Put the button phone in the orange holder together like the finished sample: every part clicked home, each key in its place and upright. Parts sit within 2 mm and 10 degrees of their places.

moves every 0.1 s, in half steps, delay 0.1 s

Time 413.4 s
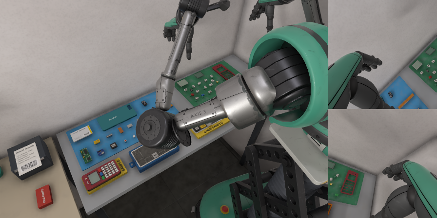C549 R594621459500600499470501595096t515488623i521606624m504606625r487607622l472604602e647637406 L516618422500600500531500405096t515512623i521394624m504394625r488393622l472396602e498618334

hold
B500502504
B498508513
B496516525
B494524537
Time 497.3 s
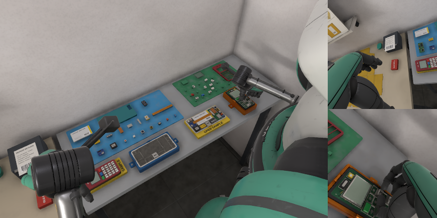C549 R592696432500600500583500556005t517532606i519559608m506545563r490542556l478542551e633642360 L449618301501600500583500445096t515512623i521394624m504394625r488393622l472396602e490618220

R500494500m500500506l500499504
R500490500t500503500i500497500m500500508r500500508l501499507
R500492500t500505500i500495500
Ri500495500l501499504
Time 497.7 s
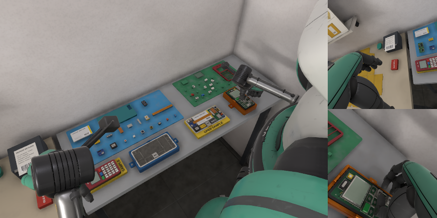C549 R592695432500600500583500556003t517534606i519560608m506544572r490540564l478540557e633642360 L449618301501600500583500445096t515512623i521394624m504394625r488393622l472396602e490618220

Ri500495500
Ri500495500
Rt500501500i501495500
Rt500502500
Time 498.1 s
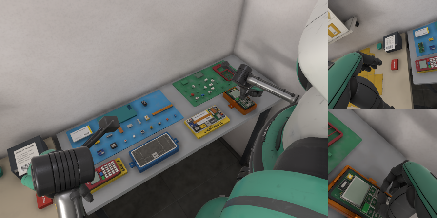C549 R592694432500600500583500556000t517537607i519554608m507544574r490540566l479539560e633642360 L449618301501600500583500445096t515512623i521394624m504394625r488393622l472396602e490618220

Rt500504500
Rt500504500
Rt500500499i500499499
Rt500502498i500497498m500500499r500500498l500500499
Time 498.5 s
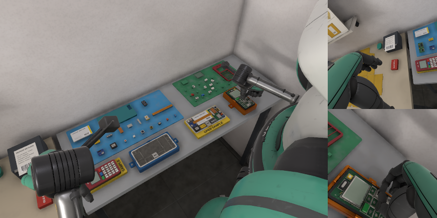C549 R592694432500600500583500556000t517540607i519552609m506544574r490540566l479539560e633642360 L449618301501600500583500445096t515512623i521394624m504394625r488393622l472396602e490618220

R500506500m500500497r500500497l500500498
R500512500500502500500l501500497
R501516498500510500500t501502499m500500497r500500497
R501520498500514500500t501503499i501497499m500500497l500501498
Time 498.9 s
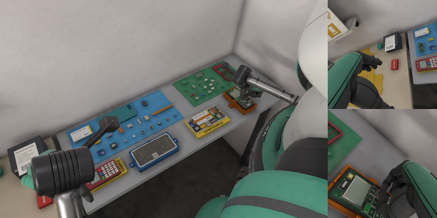C549 R592696432501600500584500555000t517540606i519551607m507544571r490540564l479539557e633642360 L449618301501600500583500445096t515512623i521394624m504394625r488393622l472396602e490618220

R501526498498510499500t501505498i501496498m500500497r500500497l500501498
R501530498m500500497r500500497l500500498
R501530496497502500500m500500497l501501498
Rm500500497r500501497l501501498
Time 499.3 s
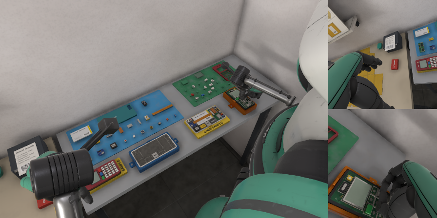C549 R592697432501600502587499550000t517540604i520551605m507544568r490540560l479540555e630643360 L449618300501600500583500445096t515512623i521394624m504394625r488393622l472396602e490618220

hold
Rm500500497r500501497l500500498
R503524497
R503506497t501503501i500498501m500500501r500500501l500500501
R500488500t501498502i499504502m500500506r500500504l500499502e505496510
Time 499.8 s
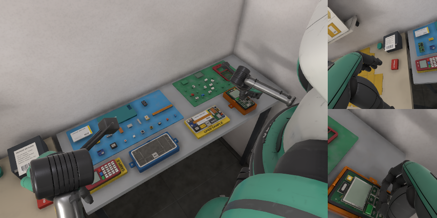C549 R592696432500600502587499549000t517540604i520551605m507544564r490541557l479540552e631643359 L449618300501600500583500445096t515512623i521394624m504394625r488393622l472396602e490618220

R484478515496496499500t500491503i498511502m500500509r500499504l500499505
R465476531498494499500i498511501m500499508r500499507
R445484547500492500500t500494501m499500505
R432490560500490500500t500498499l500500502
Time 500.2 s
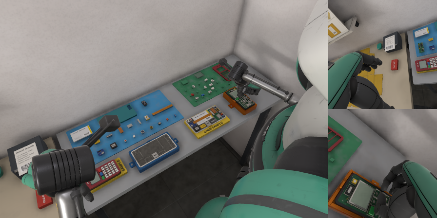C549 R588693436501600500586500551003t517534607i519559607m507543572r490540562l478539556e628643364 L450618301500600500583500445096t515512623i521394624m504394625r488393622l472396602e490618220

R422496570500488500500
R420500576500488500500l500500502
R418502575502486501500e428486564
R420504573502486501500l501500501e427480558
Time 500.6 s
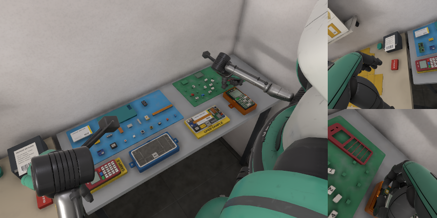C549 R573692450501600499582500558006t517532606i518562608m506543574r490540566l478539558e614644377 L449618301500600500583500445096t515512623i521394624m504394625r488393622l472396602e490618220

R428510564502488501500e428480548
R440514553502492501500
R456518538502494501500
R470520525502494501500
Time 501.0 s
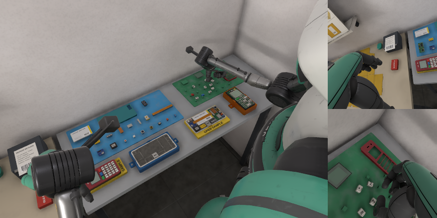C549 R556695465501600500576499565006t517532606i518563608m506543574r490540566l479539559e596638389 L449618301501600500583500445096t515512623i521394624m504394625r488393622l472396602e490618220

R488514511
hold
R500500500
hold
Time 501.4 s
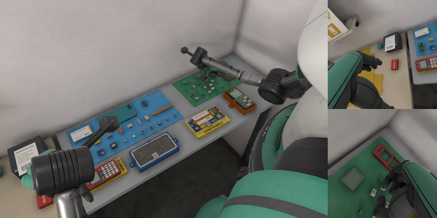C549 R554697468501600500575499566006t517532606i518563608m506543574r490540566l479539559e594638390 L449618301501600500583500445096t515512623i521394624m504394625r488393622l472396602e490618220

R499502502
R495510506499502502500
R489520512
R492520509500502500500
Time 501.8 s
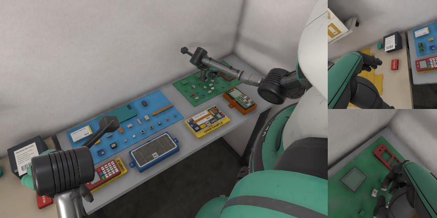C549 R553699468500600499575500566006t517532606i518563608m506543574r490540566l479539559e591637391 L449618301501600500583500445096t515512623i521394624m504394625r488393622l472396602e490618220

R497514503t500502500i500497500
R500508500t500505500i500495500
hold
Ri501495500
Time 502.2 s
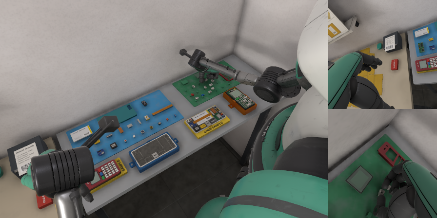C549 R552702469500600500576500565002t517534606i518560608m506543574r490540566l479539559e590636391 L449618301501600500583500445096t515512623i521394624m504394625r488393622l472396602e490618220

Rt500499500i500498499
Rt501501498i501496497m500500498r500500498l500500499
Rt501503497i501495496m501500497r500500497l500500497
hold
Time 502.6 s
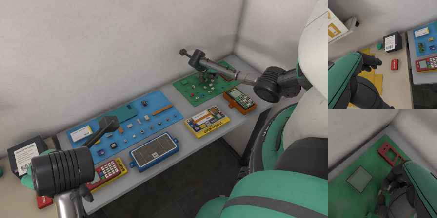C549 R552701469500600500576500565002t517534606i518559608m506543574r490540566l479539559e590636391 L449618301501600500583500445096t515512623i521394624m504394625r488393622l472396602e490618220

Rt500506497i501495498m500500497r500500497
Rm500500497r500500497l501501498
R500498500m500500497l501501498
R500490500t500505498m500500497r500500497l501501498
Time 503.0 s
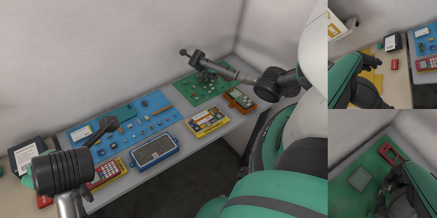C549 R552702469500600500576500565002t518534606i519559608m506543570r490540562l479540556e590636391 L449618301501600500583500445096t515512623i521394624m504394625r488393622l472396602e490618220

R503478497m500500497l500500498
R516468482500502500500m500500497r500501497l500500498
R533466460500504500500
R550470434500508500500m500501497r500501498l500501498
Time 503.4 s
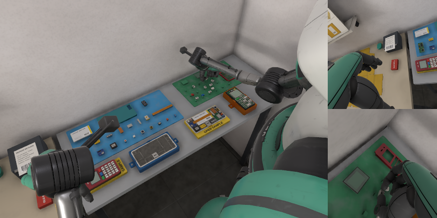C549 R553697468500600500576500565002t517534606i519558608m506544566r490540559l479540553e593638390 L449618301501600500583500445096t515512623i521394624m504394625r488393622l472396602e490618220

R564478415500510500500
R576486402498510499500e594524439
R581490396498510499500m500501499r499501499l500501499e595516432
R580496394498510499500e589508424
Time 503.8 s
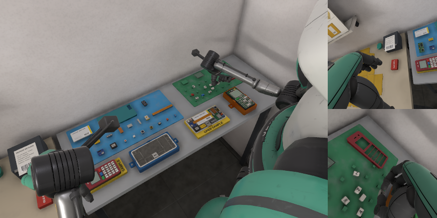C549 R566692451500600500580500560003t517534606i519558608m507544563r490541557l478541551e610643379 L449618301501600500583500445096t515512623i521394624m504394625r488393622l472396602e490618220

R578500396498512499500e581502420
R572504406498512499500r500502499e570494423
R560508420498510499500e557490433
R544510440e542490449
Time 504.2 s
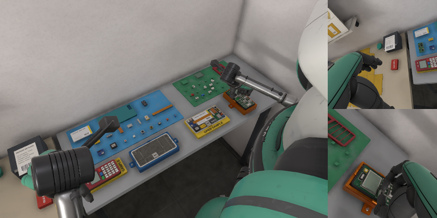C549 R584692427500600500585500553003t517534606i519558608m506545562r490543556l478542551e630643359 L449618301501600500583500445096t515512623i521394624m504394625r488393622l472396602e490618220

R531514458498504499500e527492463
R516510479
hold
hold
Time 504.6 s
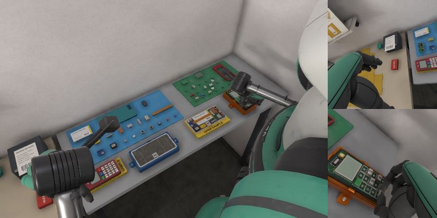C549 R589694420500600500586500551003t517534606i519558608m506545562r490543556l478542551e634642354 L449618301501600500583500445096t515512623i521394624m504394625r488393622l472396602e490618220

hold
R500504500500506500500
R500508500500510500500
R500506500500508500500
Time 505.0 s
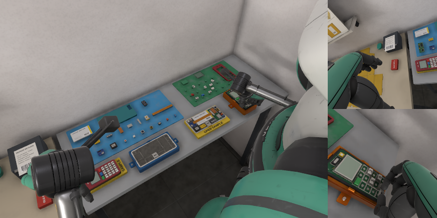C549 R589694420501600500587500550003t517534606i519558608m506545562r490543556l478542551e633642354 L449618301501600500583500445096t515512623i521394624m504394625r488393622l472396602e490618220

R500504500t501504498i500496499
Rt500501499i500499499
Rt500499500i500501500
Rt500498500i500502500
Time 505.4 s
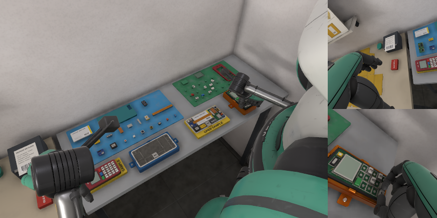C549 R589696420500600500588500547003t518534606i518559608m506545562r490543556l478542551e632643354 L449618301501600500583500445096t515512623i521394624m504394625r488393622l472396602e490618220

Ri500502500
Rt500499500i500502500m500499504r500499502l500499501
Rm500499505
R502496501m500500506r500498506l501498505
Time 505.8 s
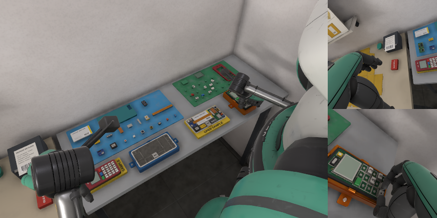C549 R589696420501600500588500547006t518532606i518561608m506545563r490543556l478542551e632643354 L449618301501600500583500445096t515512623i521394624m504394625r488393622l472396602e490618220

R502492501t500503500i500497500m500499509r500498509l501498508
R501494498t500505500i500495500l501498507
Ri500495500
R501500498i500495500
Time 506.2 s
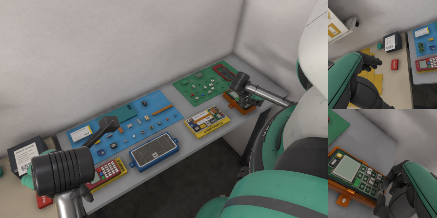C549 R589695420501600500588500547000t518535606i518558608m507543574r490540565l479539559e633643354 L449618301501600500583500445096t515512623i521394624m504394625r488393622l472396602e490618220

R503500497i501495500
R501504498t500501500i501495499
R500512500t500502500
R500516500500508500500t500503500
